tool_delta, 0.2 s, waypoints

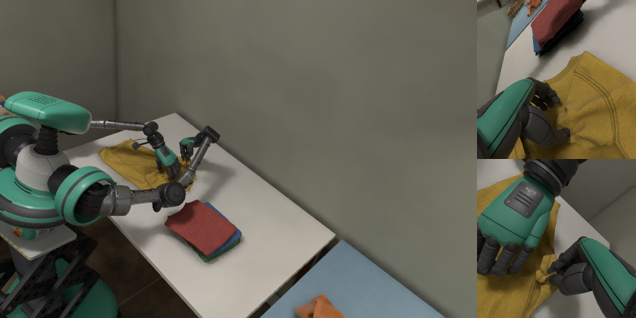R -48 1121 1376, -3 100 1, -78 -3 62, 0, tips 12 39 124, 22 49 125, 3 51 126, -13 47 121, -28 49 109. L -124 1166 1294, 6 100 6, -79 1 61, 47, tips 15 -16 125, 21 -78 125, 4 -78 125, -13 -78 122, -28 -80 109. Base. Camera 1197, 11 61 78, 98 -18 0

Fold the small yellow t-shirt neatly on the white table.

R500500500t508540477i496476487m502487493r500500500l500500500 L501502494500500500499t500501500i500499500m500500501r500500500l500500500 B500501500
